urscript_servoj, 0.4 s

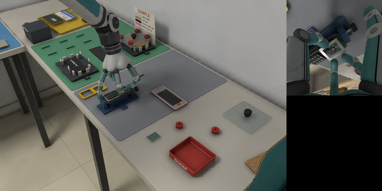R joints -42 57 80 -20 49 122, 548 358 56, 12 -24 -96, 40 -87 27, 37, tips 0 -31 135, 89 -29 145, 14 20 132, -14 20 132, -89 -29 145. Torso joints 746. Camera 464 -504 706, 14 77 -62, 98 -21 -3
servoj([-0.7402, 0.9948, 1.4038, -0.3514, 0.8527, 2.1246])
rq_move(196)
set_thumb([0.000, -0.031, 0.135])
set_index([0.089, -0.029, 0.145])
set_middle([0.014, 0.020, 0.132])
set_ring([-0.014, 0.020, 0.132])
set_little([-0.089, -0.029, 0.145])
set_torso([0.746])

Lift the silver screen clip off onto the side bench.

servoj([-0.7440, 0.9996, 1.4005, -0.3559, 0.8568, 2.1325])
rq_move(220)
set_thumb([0.000, -0.014, 0.124])
set_middle([0.013, 0.004, 0.123])
set_ring([-0.014, 0.004, 0.124])
set_little([-0.089, -0.029, 0.146])
